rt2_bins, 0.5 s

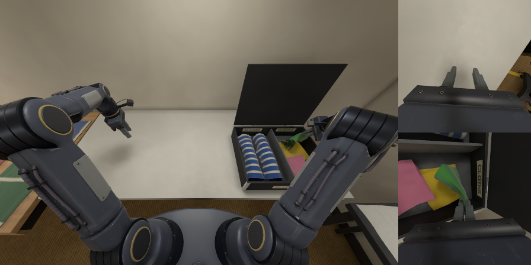R 518 -577 140, 42 -1 -91, 91 1 42, 4. L 493 357 183, 0 -14 -99, -94 -35 5, 39. Base. Head 0 49. Camera 51 -1 686, 66 0 -75, 0 -100 0

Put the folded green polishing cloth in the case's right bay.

0 97 128 101 131 131 129 250 128 128 128 128 128 128 164 128 128 128 128 128
